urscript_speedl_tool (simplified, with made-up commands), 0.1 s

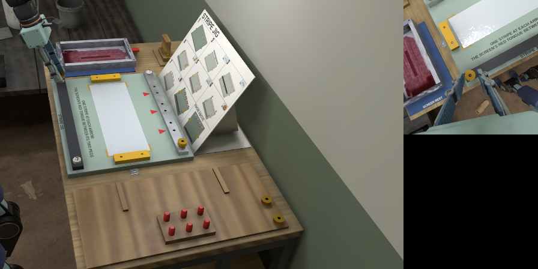R -374 875 1329, 35 94 2, 9 -1 -100, 39. Base. Camera 943, 7 63 77, 99 -12 0

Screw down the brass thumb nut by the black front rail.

speedl(in_tool([0.010, 0.001, 0.009, 0.30, -0.42, -1.46]), a=5)
rq_move(183)
set_base([0.000, 0.000, 0.00])
